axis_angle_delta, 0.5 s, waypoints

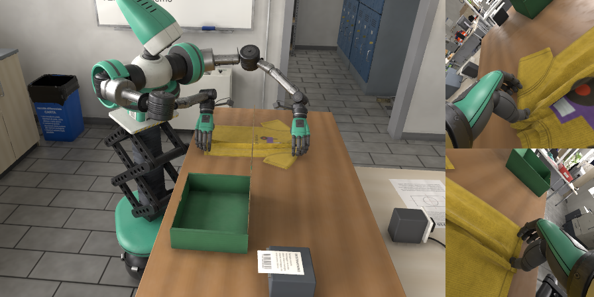R 362 57 816, 1 -1 -100, 61 -79 1, 52, tips 15 12 124, 21 80 126, 4 79 125, -13 76 122, -28 79 109. L 660 281 816, 1 -1 -100, -61 79 -1, 51, tips 15 -13 124, 21 -79 125, 4 -78 125, -13 -76 122, -28 -78 109. Base. Camera 1364 -936 1597, -59 64 -49, 73 68 1

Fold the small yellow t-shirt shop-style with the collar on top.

right position: 0.0 0.0 -0.3; rotation: -1.00 0.05 -0.01 0.4; gripper: 0.0; thumb: 0.3 4.2 -1.0; index: 0.0 -2.5 -0.5; middle: 0.0 -1.6 -0.2; ring: 0.0 -1.0 0.0; little: 0.0 -1.0 0.0
left position: 0.0 0.0 -0.2; rotation: -0.84 -0.53 -0.08 0.6; gripper: 0.0; thumb: 0.2 -4.0 -0.9; index: 0.0 2.4 -0.5; middle: 0.0 1.4 -0.3; ring: 0.0 1.0 0.0; little: 0.0 1.0 0.0
base: 0.0 -0.1 0.0
